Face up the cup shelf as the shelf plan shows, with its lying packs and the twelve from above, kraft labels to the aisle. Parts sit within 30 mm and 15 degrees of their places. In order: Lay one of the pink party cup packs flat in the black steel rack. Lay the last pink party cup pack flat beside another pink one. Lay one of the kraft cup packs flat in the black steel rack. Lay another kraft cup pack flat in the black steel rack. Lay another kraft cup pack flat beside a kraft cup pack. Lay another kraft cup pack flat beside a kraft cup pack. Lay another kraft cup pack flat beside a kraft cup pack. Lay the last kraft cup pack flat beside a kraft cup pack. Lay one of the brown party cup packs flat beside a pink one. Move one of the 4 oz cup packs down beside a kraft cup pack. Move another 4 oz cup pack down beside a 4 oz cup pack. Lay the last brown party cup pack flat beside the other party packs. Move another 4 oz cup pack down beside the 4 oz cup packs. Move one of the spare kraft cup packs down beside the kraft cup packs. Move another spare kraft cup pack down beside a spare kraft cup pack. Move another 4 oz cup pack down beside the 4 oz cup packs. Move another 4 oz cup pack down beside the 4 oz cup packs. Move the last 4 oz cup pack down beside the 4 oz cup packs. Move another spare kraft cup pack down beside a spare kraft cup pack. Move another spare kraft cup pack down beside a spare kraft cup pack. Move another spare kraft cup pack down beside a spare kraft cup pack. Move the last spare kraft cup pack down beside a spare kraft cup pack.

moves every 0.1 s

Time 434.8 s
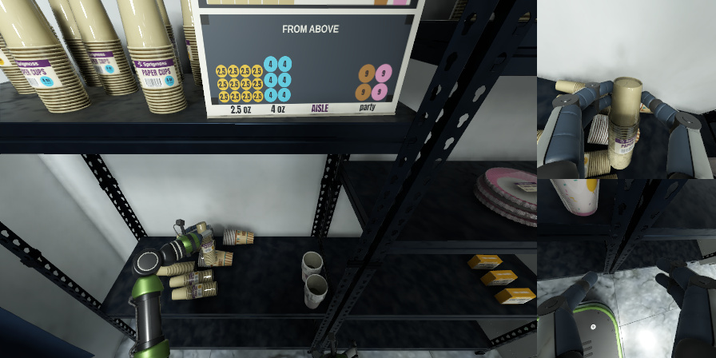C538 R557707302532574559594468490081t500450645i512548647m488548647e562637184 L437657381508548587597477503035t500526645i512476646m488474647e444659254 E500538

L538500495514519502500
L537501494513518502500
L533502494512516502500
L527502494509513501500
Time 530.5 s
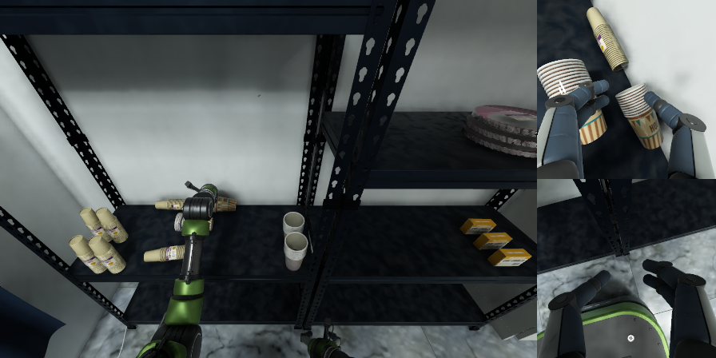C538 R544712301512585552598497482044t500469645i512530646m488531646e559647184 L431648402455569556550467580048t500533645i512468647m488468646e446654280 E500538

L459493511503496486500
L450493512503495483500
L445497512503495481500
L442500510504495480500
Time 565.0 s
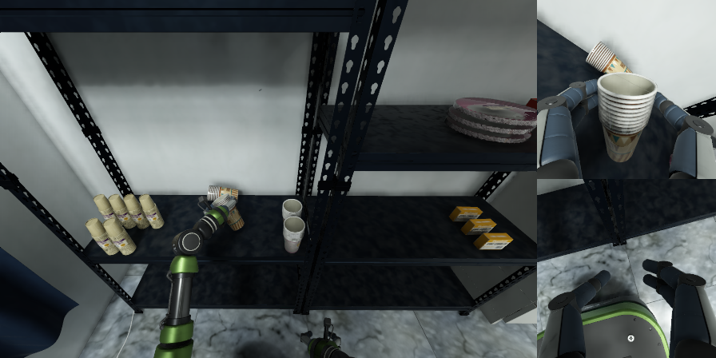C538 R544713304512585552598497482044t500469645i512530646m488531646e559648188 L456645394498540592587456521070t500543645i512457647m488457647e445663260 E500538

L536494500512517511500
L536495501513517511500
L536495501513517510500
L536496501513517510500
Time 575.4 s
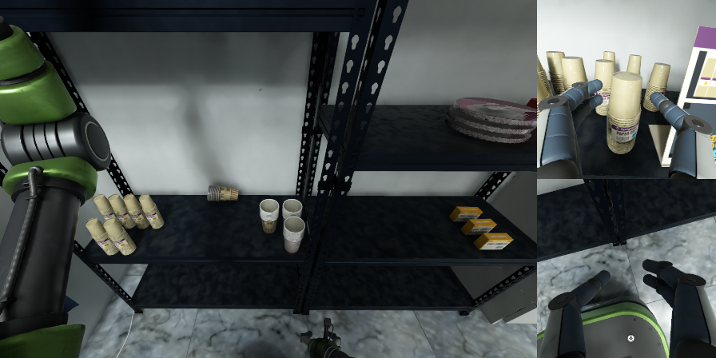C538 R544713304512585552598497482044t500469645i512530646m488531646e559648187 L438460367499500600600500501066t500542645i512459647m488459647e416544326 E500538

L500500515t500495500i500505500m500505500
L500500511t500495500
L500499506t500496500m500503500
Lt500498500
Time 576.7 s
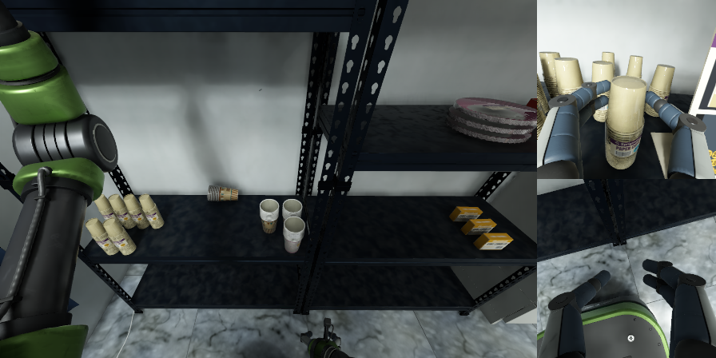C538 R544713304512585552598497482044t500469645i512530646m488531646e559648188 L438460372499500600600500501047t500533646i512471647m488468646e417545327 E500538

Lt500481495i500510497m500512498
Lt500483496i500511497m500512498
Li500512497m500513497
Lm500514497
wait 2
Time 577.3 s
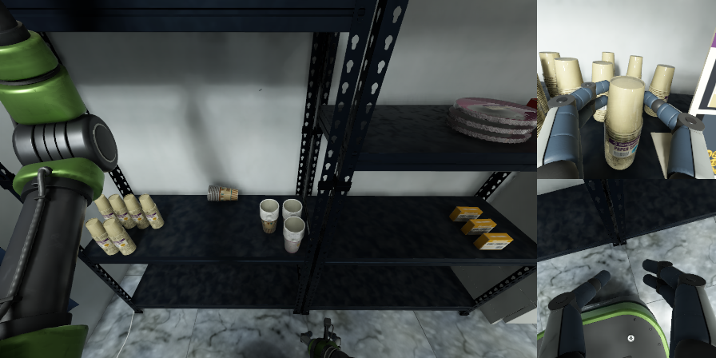C538 R544713304512585552598497482044t500469645i512530646m488531646e559648188 L438460372499500600600500501044t500530645i512470647m488468646e417545327 E500538

L500489496
L499480491
L495474477499501501500
L491476461498502501500
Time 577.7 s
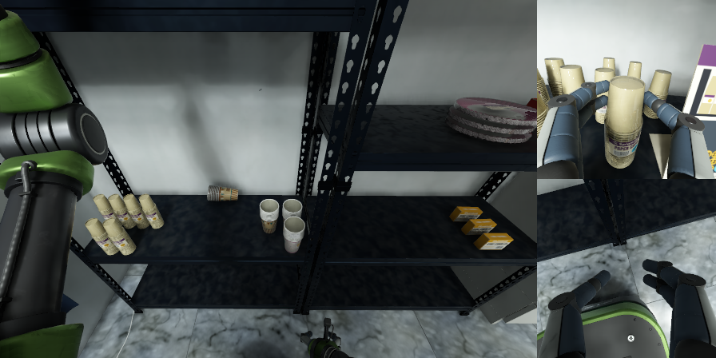C538 R544713304512585552598497482044t500469645i512530646m488531646e559648187 L437454368500501600600500500044t500530645i512471647m488468646e416540325 E500538

L486485447497503501500
L483497440497503501500
L481514441496504501500
L481530448496504501500
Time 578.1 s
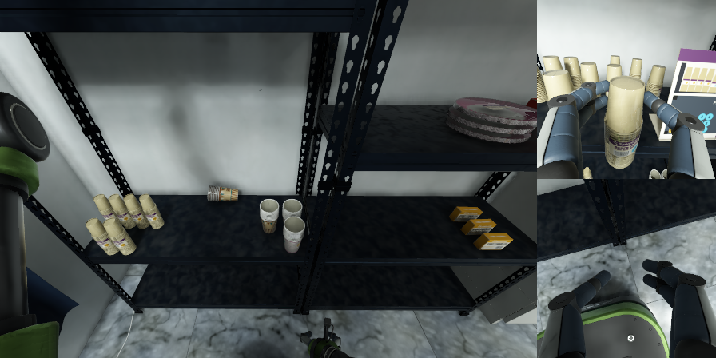C538 R544713304512585552598497482044t500469645i512530646m488531646e559648188 L432454350503504600600501496044t500530645i512471647m488468646e402533316 E500538

L480545462497504501500
L480556475498505502500
L480562486499505502500
L480565492499505501500
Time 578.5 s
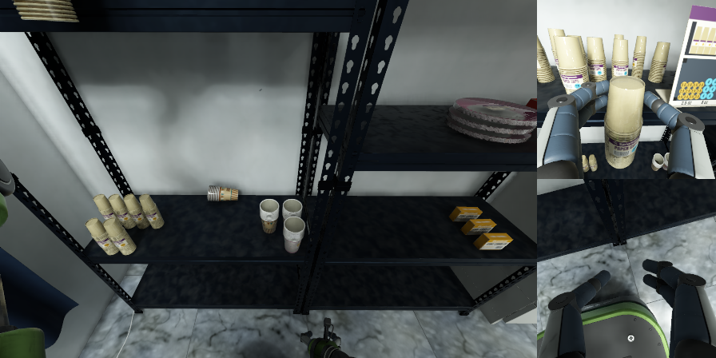C538 R544713304512585552598497482044t500469645i512530646m488531646e559648188 L425473341508506599600503492044t500530645i512471647m488468646e384547309 E500538

L481565496499505501500
L481565499500505501500
L482565502500505501500
L482565504500505501500
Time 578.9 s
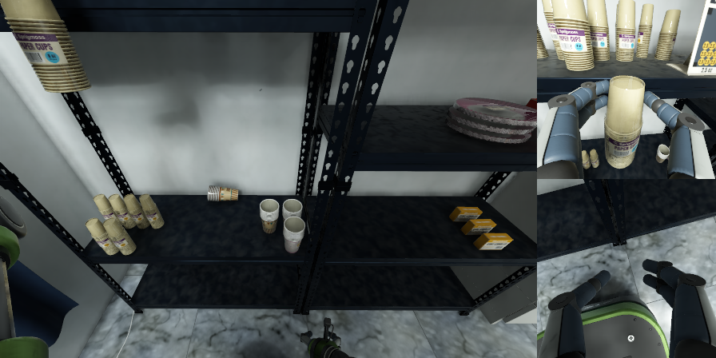C538 R544713304512585552598497482044t500469645i512530646m488531646e559648188 L419492341513506599599504487044t500530645i512471647m488468646e376570305 E500538

L484564508500505500500
L484564511500505500500
L485563515500505500500
L485563518499504500500
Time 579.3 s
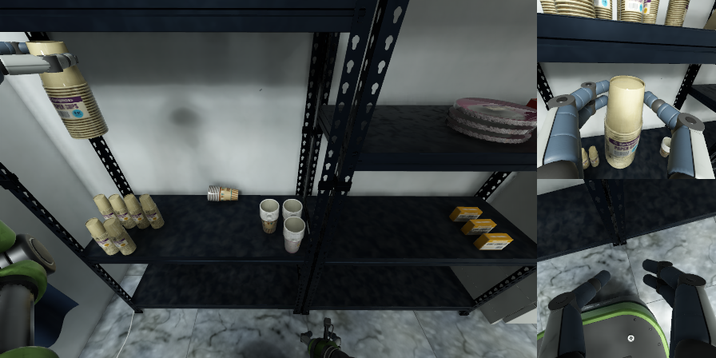C538 R544713304512585552598497482044t500469645i512530646m488531646e559648188 L412517346519506598598504481044t500530645i512471647m488468646e377595301 E500538

L486562520499504500500
L487562521500504500500
L487562521500504500500
L487562521500503500500
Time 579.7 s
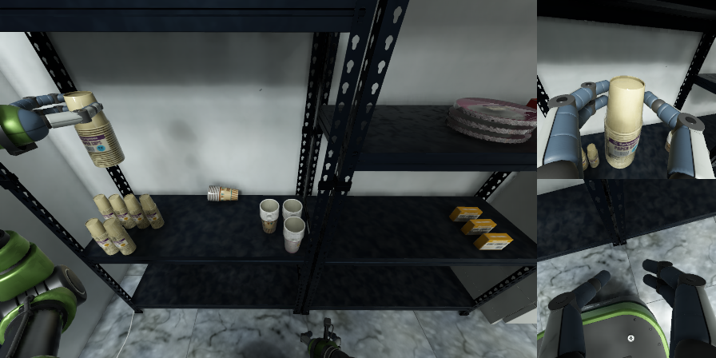C538 R544713304512585552598497482044t500469645i512530646m488531646e559648188 L407538353524506597597503476044t500530645i512471647m488468646e385617296 E500538

L488562521500503499500
L488562521500503499500
L489563521500503499500
L490563521500503499500
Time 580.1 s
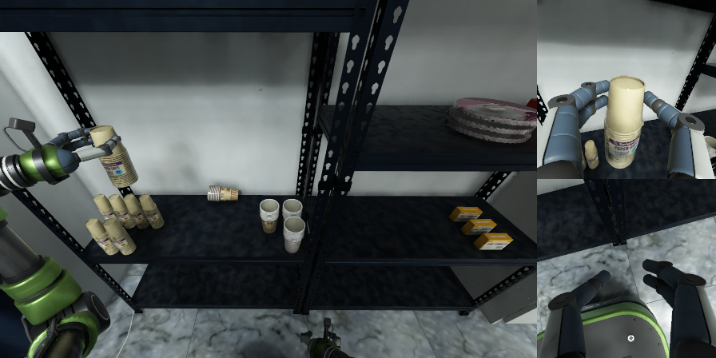C538 R544713304512585552598497482044t500469645i512530646m488531646e559648188 L403560361527505596596502473044t500530645i512471647m488468646e395634289 E500538

L490563520500503500500
L491563519500503500500
L491563519500502499500
L492564519500502499500
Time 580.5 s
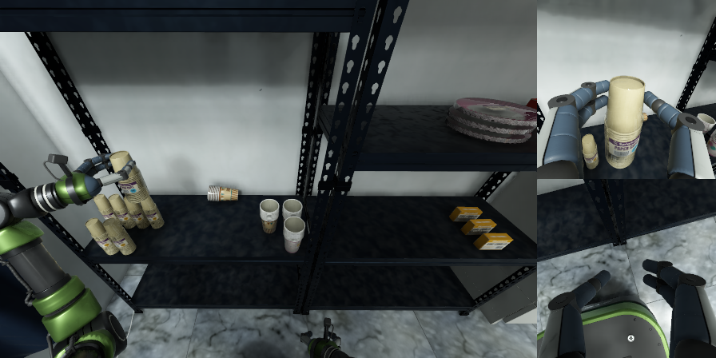C538 R544713304512585552598497482044t500469645i512530646m488531646e559648188 L400581368530504595595501470044t500530645i512471647m488468646e404644283 E500538

L492564518501502499500
L492564517501502499500
L493565517
L493565516500501499500
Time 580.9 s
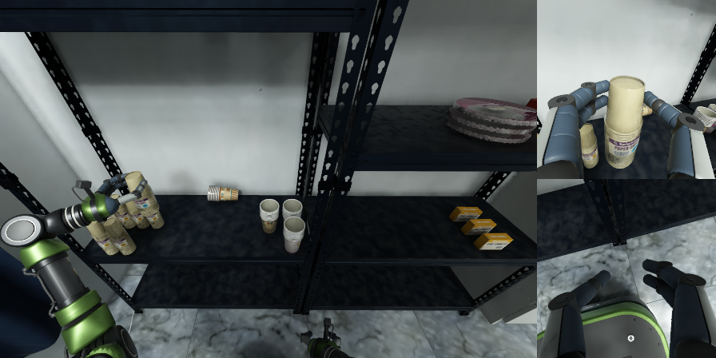C538 R544713304512585552598497482044t500469645i512530646m488531646e559648188 L397604374533502595595501467044t500530645i512471647m488468646e411651277 E500538

L494565516500501499500
L495565515501502499500
L495563515
L496561514
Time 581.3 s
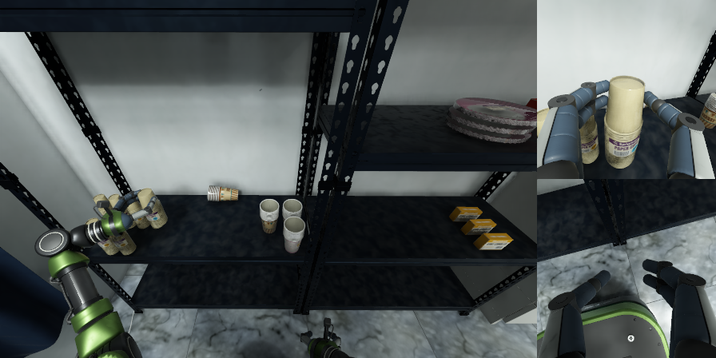C538 R544713304512585552598497482044t500469645i512530646m488531646e559648188 L395626380534501594594500466044t500530645i512471647m488468646e415653274 E500538

L497551511
L498541508500500500500t500486497
L499525505
L499513503
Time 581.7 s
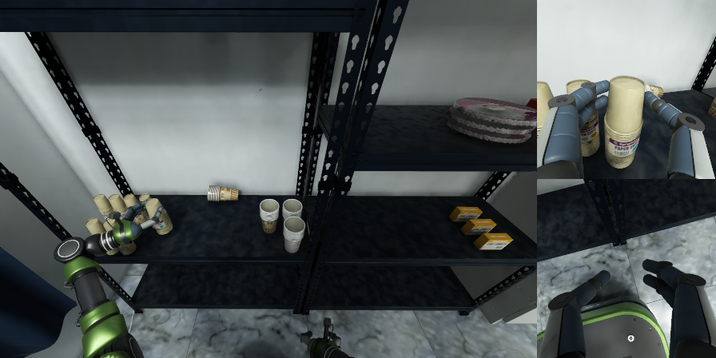C538 R544713304512585552598497482044t500469645i512530646m488531646e559648188 L394639383535500594594500465044t500530645i512471647m488468646e416654274 E500538

hold
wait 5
L501498499
hold
hold
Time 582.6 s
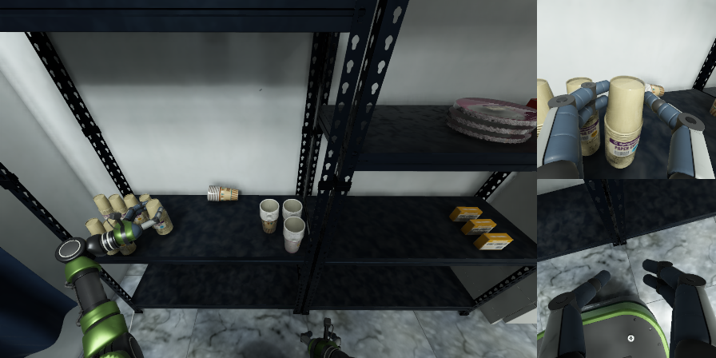C538 R544713304512585552598497482044t500469645i512530646m488531646e559648188 L394640383534501594594500466044t500530645i512471647m488468646e415654274 E500538

hold
L501505500
L501512500499499499500
L501516500
L501516499
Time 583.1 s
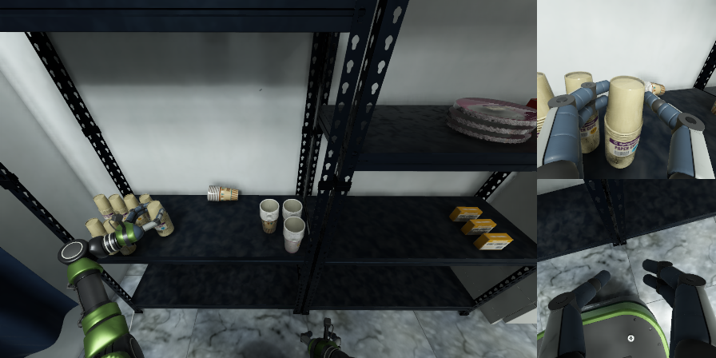C538 R544713304512585552598497482044t500469645i512530646m488531646e559648188 L394643383534501594594499466044t500530645i512471647m488468646e416654274 E500538

L501513499500500500500
L501510499t500490498i500509498m500511498
Lt500496499i500503499m500504499
Lt500501500i500499500m500499500
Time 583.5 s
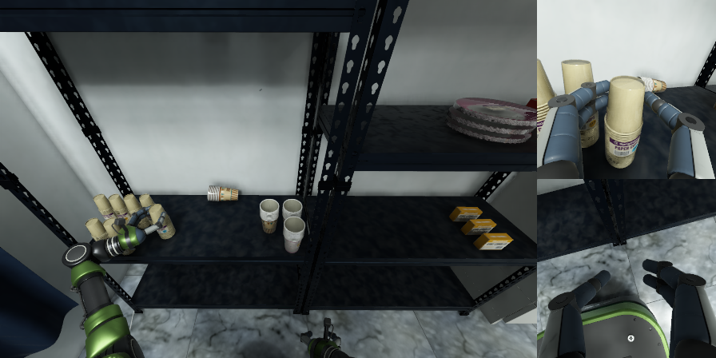C538 R544713304512585552598497482044t500469645i512530646m488531646e559648188 L394647383534501594594499466044t500531645i512471647m488468646e416654273 E500538

Lt500502500i500498500m500498500
L500499499t500503500i500497500m500497500
Lt500504500i500496500m500496500
hold
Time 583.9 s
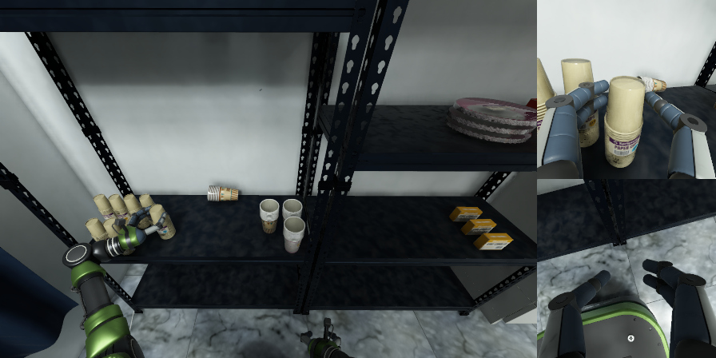C538 R544713304512585552598497482044t500469645i512530646m488531646e559648188 L394647383534501594594499466051t500534645i512467647m488465646e416654273 E500538

Li500496500m500499500
hold
Lt500501500
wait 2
L498491492
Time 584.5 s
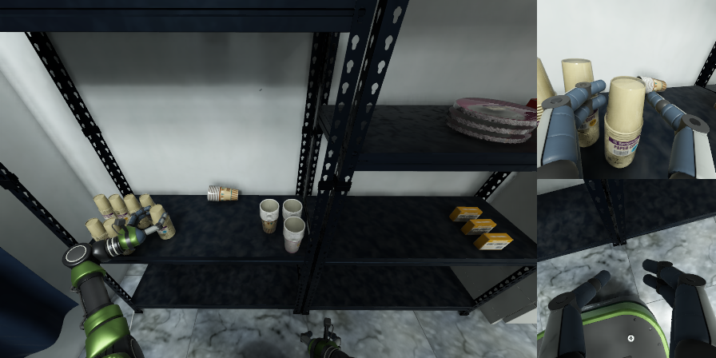C538 R544713304512585552598497482044t500469645i512530646m488531646e559648188 L394647383534501594594499466056t500537645i512464647m488464646e416654273 E500538

L496483485
L495472478
L497463475500500501500t500505500i500496500m500496500
L502452476500499501500i500495500m500495500
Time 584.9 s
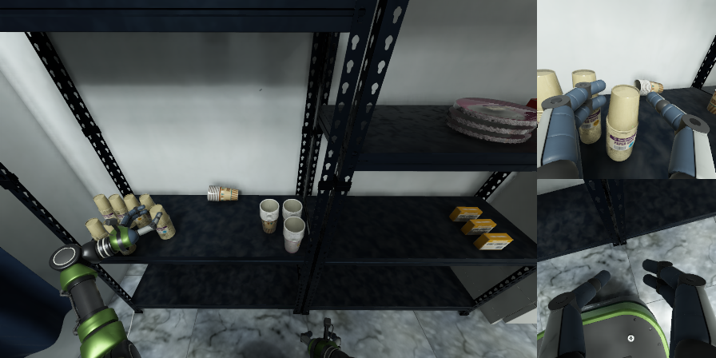C538 R544713304512585552598497482044t500469645i512530646m488531646e559648188 L392640377534502594594499466057t500537645i512463647m488463646e416655271 E500538

L506443479499498501500
L509437482498497501500
L509433484498497502500
L509431485499497502500
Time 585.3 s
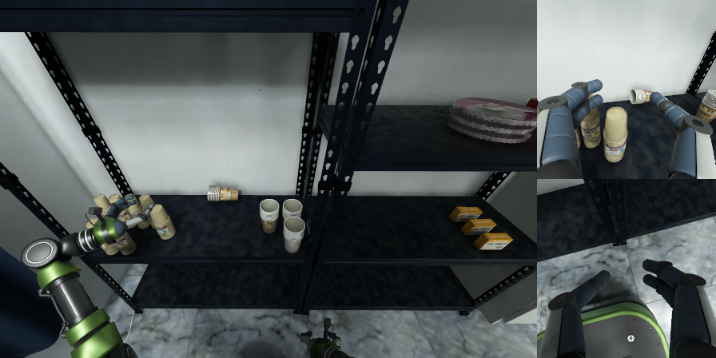C538 R544713304512585552598497482044t500469645i512530646m488531646e559648188 L394620371531504595595500469065t500541645i512459647m488459646e416656270 E500538

L509431486499496502500
L509431486498496501500
L509431485498496501500
L509431485498496501500
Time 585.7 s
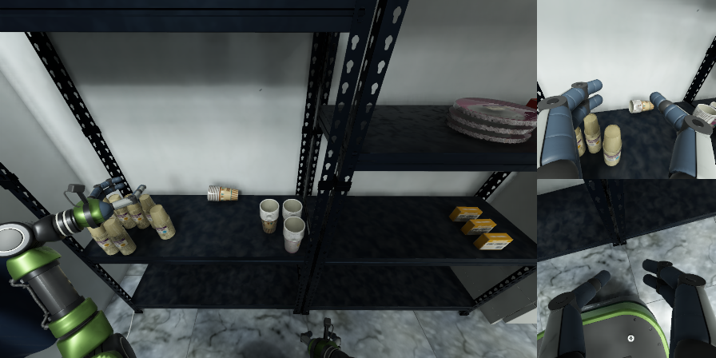C538 R544713304512585552598497482044t500469645i512530646m488531646e559648188 L396600367527507596596501473065t500541645i512459647m488459646e411652274 E500538

L509431484499495501500
L509431484499495501500
L510431484499495501500
L511432484499495501500
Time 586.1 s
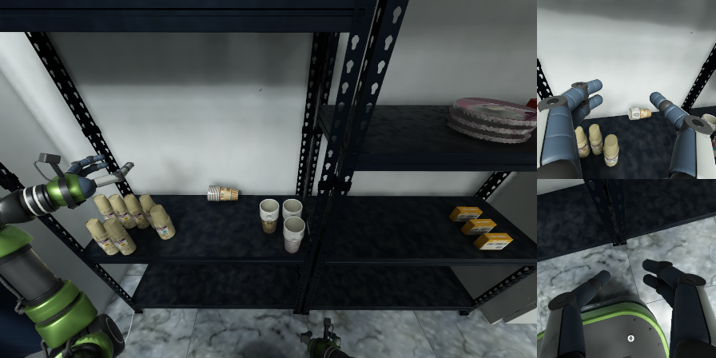C538 R544713304512585552598497482044t500469645i512530646m488531646e559648188 L399574362520510597598502479065t500541645i512459647m488459646e402643282 E500538

L511432483499495501500
L511432483499495501500
L512432482499495501500
L513432482499495501500
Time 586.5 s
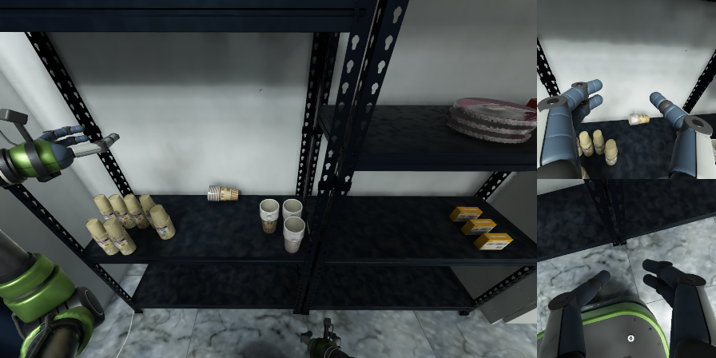C538 R544713304512585552598497482044t500469645i512530646m488531646e559648188 L402554357515512598599502485065t500541645i512459647m488459646e391628292 E500538

L513433482499494501500
L513433482499494501500
L514433482499494501500
L515432482499494500500
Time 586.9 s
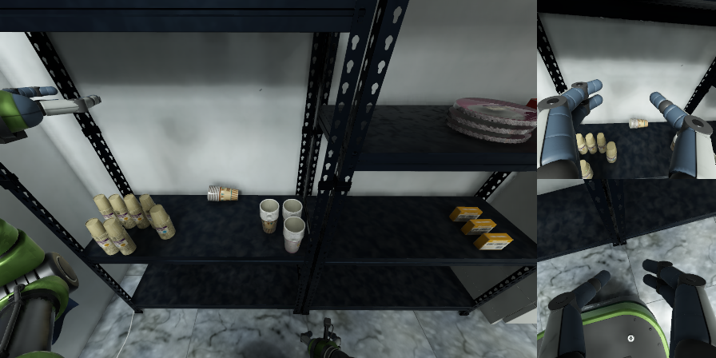C538 R544713304512585552598497482044t500469645i512530646m488531646e559648188 L406529351507514599600503492065t500541645i512459647m488459646e381606300 E500538

L515432483500494500500
L516432486500494500500
L516432490499494500500
L517431496499494500500
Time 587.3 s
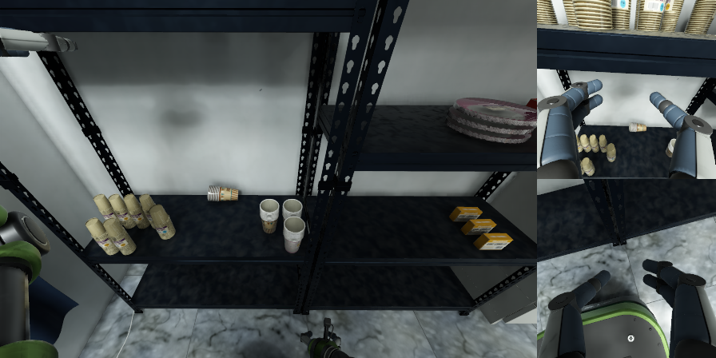C538 R544713304512585552598497482044t500469645i512530646m488531646e559648188 L411507346501516599600503499065t500541645i512459647m488459646e378580306 E500538

L517432502499494500500
L517435514499494499500
L517439525498495499500
L517444536497495499500
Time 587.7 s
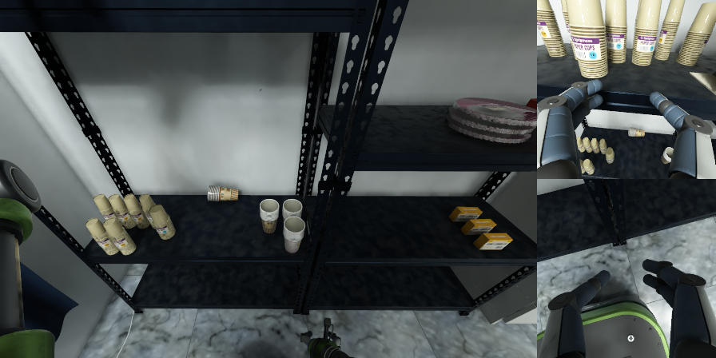C538 R544713304512585552598497482044t500469645i512530646m488531646e559648188 L416485350494518598600502505065t500541645i512459647m488459646e386557313 E500538

L517449543497495499500
L517453548497495499500
L517457550497495499500
L517460551498494499500
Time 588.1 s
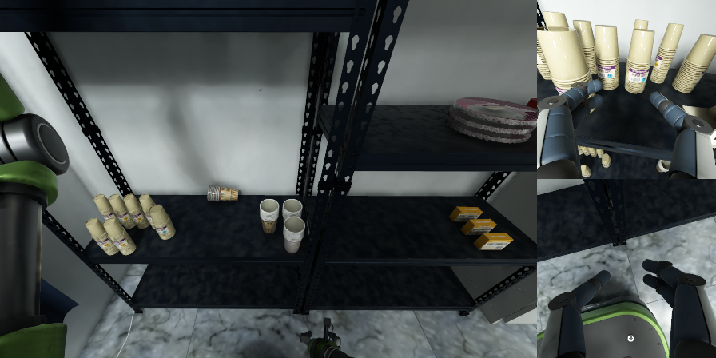C538 R544713304512585552598497482044t500469645i512530646m488531646e559648188 L420470364490522597600501510065t500541645i512459647m488459646e404540320 E500538

L517463550498494499500
L515469544498495500500
L513476535499496500500
L508485522500497500500
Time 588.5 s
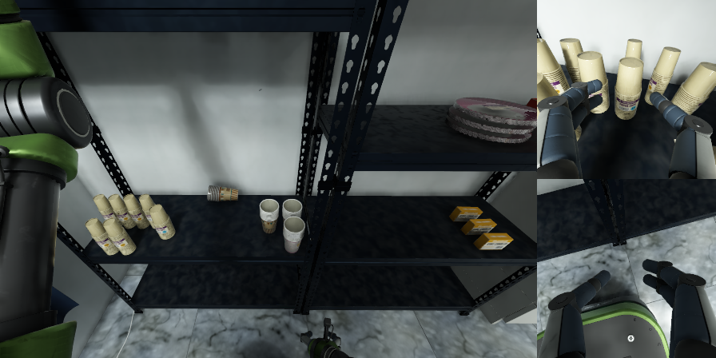C538 R544713304512585552598497482044t500469645i512530646m488531646e559648187 L425458380485526595599501515065t500541645i512459647m488459646e418528321 E500538

L504492512
hold
hold
hold
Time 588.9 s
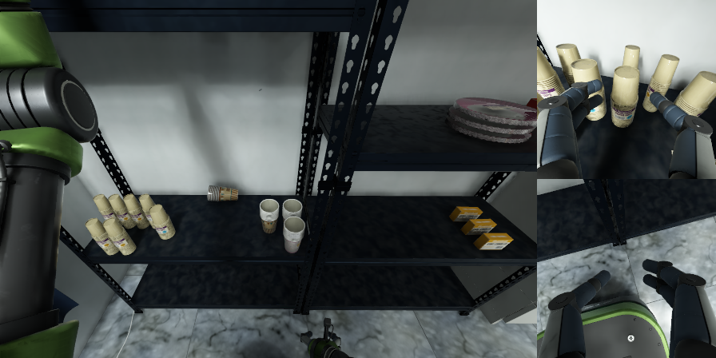C538 R544713304512585552598497482044t500469645i512530646m488531646e559648187 L427456385483526595598500518065t500541645i512459647m488459646e421526321 E500538

hold
hold
hold
L500500498
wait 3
L499501507
L498503515
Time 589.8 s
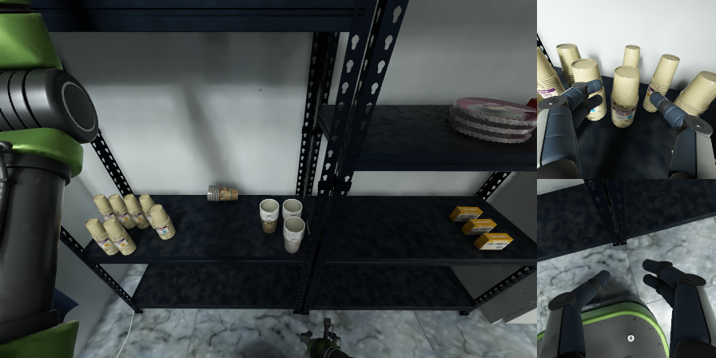C538 R544713304512585552598497482044t500469645i512530646m488531646e559648188 L427456385483526595598500518065t500541645i512459647m488459646e421527321 E500538

L497505522
L496506523
L497505520
L497505517t500495500i500504500m500504500
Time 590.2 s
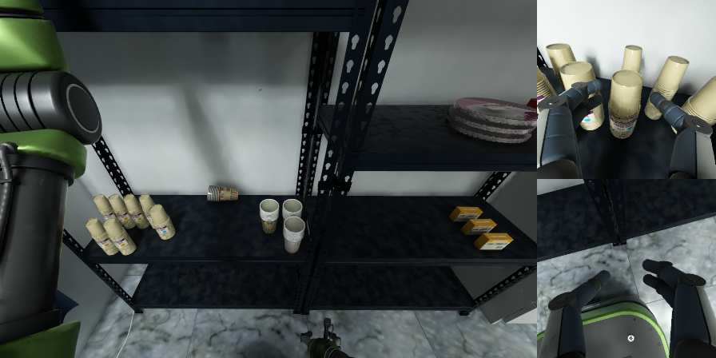C538 R544713304512585552598497482044t500469645i512530646m488531646e559648187 L425458392483526595598500518065t500541645i512459647m488459646e422528321 E500538

L498503513i500505500m500505500
L498503511t500499500i500501500m500501500
L499501506t500496500i500504500m500504500
Lt500499500i500502500m500502500
